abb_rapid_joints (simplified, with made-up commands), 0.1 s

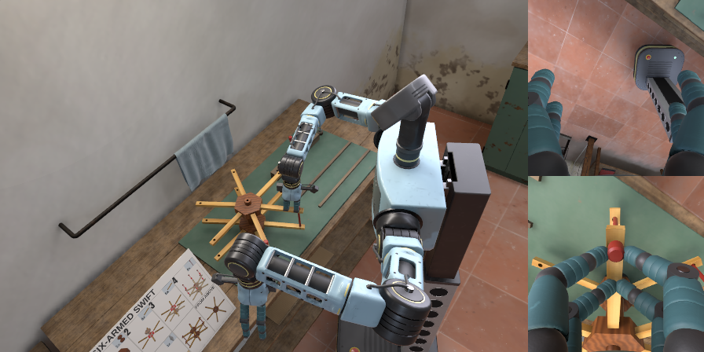R joints 81 40 -95 117 75 -85 -12, 399 -107 193, 5 -3 -100, -1 100 -4, 10, tips 18 -13 131, 19 13 131, -19 6 128, -19 -6 128. L joints 2 121 14 98 -57 99 -76, 390 420 482, 0 0 -100, 0 -100 0, 112, tips 19 66 131, 19 -66 131, -19 -66 131, -19 66 131. Torso joints 786. Base. Camera 199 839 1404, 20 -65 -73, -98 -17 -11
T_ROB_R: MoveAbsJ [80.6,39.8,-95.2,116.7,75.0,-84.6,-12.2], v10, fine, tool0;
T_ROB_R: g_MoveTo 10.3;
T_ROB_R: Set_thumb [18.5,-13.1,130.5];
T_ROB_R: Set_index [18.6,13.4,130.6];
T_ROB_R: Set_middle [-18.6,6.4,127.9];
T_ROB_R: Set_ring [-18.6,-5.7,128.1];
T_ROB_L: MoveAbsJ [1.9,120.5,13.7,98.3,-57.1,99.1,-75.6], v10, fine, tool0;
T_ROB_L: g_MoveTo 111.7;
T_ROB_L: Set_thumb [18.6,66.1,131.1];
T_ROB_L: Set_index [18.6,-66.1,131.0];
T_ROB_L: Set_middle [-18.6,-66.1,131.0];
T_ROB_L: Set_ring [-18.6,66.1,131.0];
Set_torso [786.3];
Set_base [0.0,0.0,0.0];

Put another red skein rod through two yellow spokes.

T_ROB_R: MoveAbsJ [80.0,43.1,-94.5,118.3,75.2,-82.3,-13.9], v150, fine, tool0;
T_ROB_R: g_MoveTo 0.0;
T_ROB_R: Set_thumb [18.5,-3.5,126.6];
T_ROB_R: Set_index [18.6,-1.4,124.6];
T_ROB_R: Set_middle [-18.6,-0.2,125.0];
T_ROB_R: Set_ring [-18.6,0.9,125.2];
